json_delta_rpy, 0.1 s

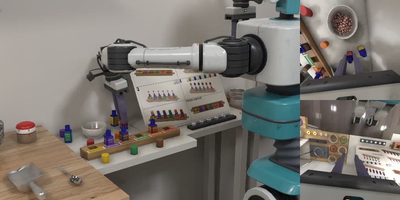R 450 -190 262, 0 0 -100, 0 100 0, 38. L 538 321 31, -2 -17 -98, 99 -11 0, 24. Base. Camera -768 1040 554, 80 -52 -29, -55 -84 -2

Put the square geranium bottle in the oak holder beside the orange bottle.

{"left": {"position": {"x": 0.0, "y": 0.0, "z": 13.0}, "grip": 0.00}}
